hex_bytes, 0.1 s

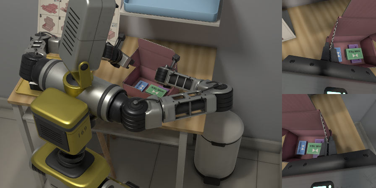R 128 1320 1410, 25 70 67, 95 -4 -32, 2. L -59 1320 1528, 49 70 52, 70 4 -71, 2. Base. Camera 1457, -1 71 71, 100 1 0

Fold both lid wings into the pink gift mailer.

7EA7CB80478A8558C3FEF7E883180088684475DFFF800800800
